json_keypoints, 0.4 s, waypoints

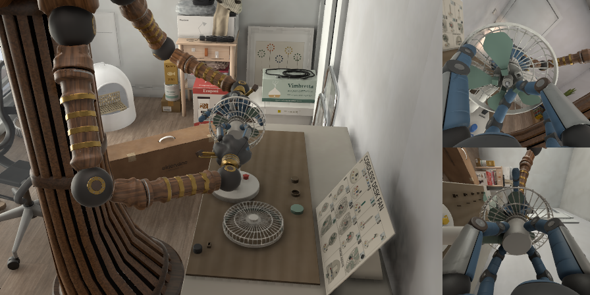R 524 -7 1057, 0 100 -1, 71 0 71, 50, tips 0 -33 178, 35 1 178, 0 36 177, -35 1 177. L 501 96 1057, -6 -100 0, -2 0 100, 6, tips 0 12 177, 116 0 177, -1 -13 176, -115 0 177. Base. Camera 623 -1470 1886, -9 85 -52, 99 10 0
{"right": {"points": [523.6, -127.4, 1057.9, 498.9, -7.6, 1032.5, 548.3, -7.2, 1081.9], "thumb": [0.0, -33.2, 177.8], "index": [34.9, 0.6, 178.1], "middle": [-0.1, 36.3, 177.3], "ring": [-34.5, 0.6, 177.3]}, "left": {"points": [508.2, 216.1, 1057.7, 501.3, 96.3, 1070.1, 501.7, 96.4, 1044.3], "thumb": [0.0, 12.4, 177.0], "index": [115.7, 0.3, 177.2], "middle": [-0.8, -13.0, 176.4], "ring": [-115.2, 0.0, 177.3]}, "base": [0.0, 0.0, 0.000]}

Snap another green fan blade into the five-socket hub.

{"right": {"points": [524.0, -128.8, 1058.0, 504.5, -8.9, 1038.1, 543.3, -8.7, 1076.9], "thumb": [0.0, -1.0, 159.5], "index": [-12.2, -0.2, 147.8], "middle": [0.3, -7.0, 150.0], "ring": [10.5, 0.3, 149.2]}, "left": {"points": [508.3, 217.2, 1058.9, 501.4, 97.4, 1073.1, 501.9, 97.4, 1043.9], "thumb": [0.0, 14.7, 177.8], "index": [116.0, 0.3, 176.7], "middle": [-1.0, -15.3, 176.8], "ring": [-115.1, 0.0, 177.3]}, "base": [-0.2, 0.1, 0.000]}
